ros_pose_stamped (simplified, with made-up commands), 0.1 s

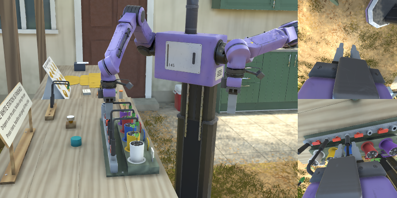R 568 -124 160, 0 0 -100, -74 -67 0, 28. L 474 377 259, 0 0 -100, -96 -27 0, 26. Base. Camera 1622 721 626, -82 -50 -28, -53 85 2
right_pose: {position: {x: 0.5675, y: -0.1239, z: 0.1596}, orientation: {x: 0.914, y: -0.406, z: 0.002, w: 0.001}}
right_gripper: {position: 0.0280}
left_pose: {position: {x: 0.4745, y: 0.3767, z: 0.2587}, orientation: {x: -0.795, y: 0.606, z: -0.001, w: 0.000}}
left_gripper: {position: 0.0257}
base: {forward: 0.0000, left: 0.0000, turn_left: 0.000}

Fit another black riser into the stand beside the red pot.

right_pose: {position: {x: 0.5665, y: -0.1247, z: 0.2122}, orientation: {x: 0.914, y: -0.406, z: 0.002, w: 0.001}}
left_pose: {position: {x: 0.4739, y: 0.3767, z: 0.2589}, orientation: {x: -0.795, y: 0.606, z: -0.001, w: 0.001}}
